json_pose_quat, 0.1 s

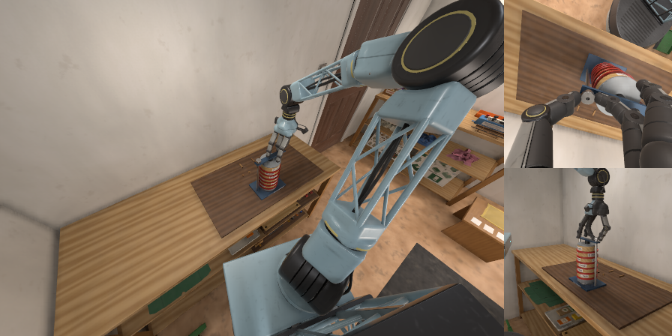R 618 -176 298, 0 1 -100, -58 82 1, 21, tips 0 -24 175, 30 93 177, 0 21 178, -30 93 177. Head -17 48. Camera 16 180 884, 64 -20 -74, -29 -96 0
{"arm": {"position": [0.618, -0.176, 0.298], "rotation": [0.001, -0.303, 0.953, 0.005], "gripper": 0.021, "thumb": [0.000, -0.024, 0.175], "index": [0.030, 0.093, 0.177], "middle": [0.000, 0.021, 0.178], "ring": [-0.030, 0.093, 0.177]}, "head": [-0.297, 0.838]}

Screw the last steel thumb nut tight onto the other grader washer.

{"arm": {"rotation": [0.004, -0.385, 0.923, 0.002], "thumb": [0.000, -0.025, 0.175], "index": [0.030, 0.092, 0.177], "middle": [0.000, 0.022, 0.178], "ring": [-0.030, 0.091, 0.177]}}
